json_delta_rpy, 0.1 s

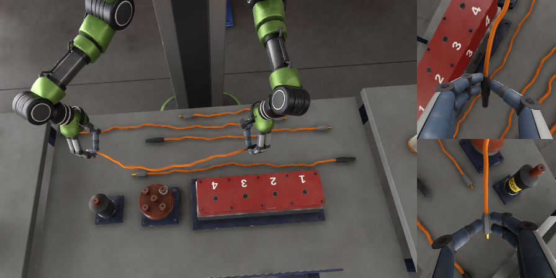R 386 -340 133, 42 19 -89, 83 -49 29, 11, tips 0 -14 143, 12 14 145, -12 14 145. L 409 164 136, 39 -22 -89, -86 -42 -27, 10, tips 0 13 143, 12 -14 145, -12 -14 145. Base. Camera 780 28 1040, -41 0 -91, 6 100 -3

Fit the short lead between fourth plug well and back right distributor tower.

{"right": {"position": {"x": 10.5, "y": 6.6, "z": 5.1}, "rotation": {"roll": 2.4, "pitch": -2.0, "yaw": -2.2}, "grip": 0.00}, "left": {"position": {"x": 8.2, "y": -5.2, "z": 5.6}, "rotation": {"roll": -2.8, "pitch": -1.9, "yaw": 2.5}, "grip": 0.00}}
